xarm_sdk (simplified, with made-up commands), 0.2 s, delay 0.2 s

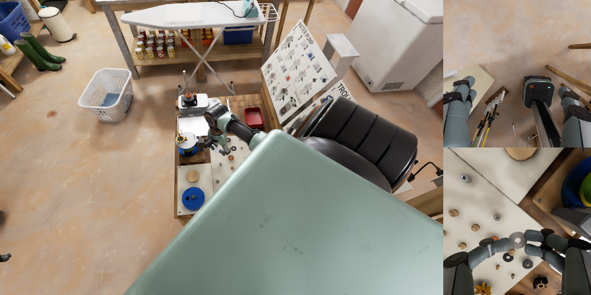R 432 -424 888, 1 0 -100, 100 -2 1, 19, tips 0 -19 129, 12 18 131, -12 18 131. L 551 336 1086, 0 0 -100, 0 -100 0, 126, tips 0 75 145, 12 -74 147, -12 -74 147. Base. Head -50 57. Camera 99 -54 1674, 35 -42 -84, -76 -64 0
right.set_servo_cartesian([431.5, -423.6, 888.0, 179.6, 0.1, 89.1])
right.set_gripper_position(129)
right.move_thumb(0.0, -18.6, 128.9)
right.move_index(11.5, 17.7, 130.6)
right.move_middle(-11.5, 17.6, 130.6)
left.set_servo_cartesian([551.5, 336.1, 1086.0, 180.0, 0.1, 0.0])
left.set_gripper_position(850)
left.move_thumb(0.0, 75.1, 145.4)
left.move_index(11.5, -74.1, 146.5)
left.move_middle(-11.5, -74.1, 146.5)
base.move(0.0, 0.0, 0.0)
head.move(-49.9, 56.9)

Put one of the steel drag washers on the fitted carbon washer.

right.set_servo_cartesian([487.6, -392.1, 978.8, 180.0, 0.1, 90.9])
right.set_gripper_position(29)
right.move_thumb(0.0, -16.0, 127.7)
right.move_index(11.5, 14.7, 129.4)
right.move_middle(-11.5, 14.7, 129.3)
left.set_servo_cartesian([551.9, 336.2, 1085.9, 179.9, 0.1, 0.0])
base.move(-0.1, 0.0, 0.0)
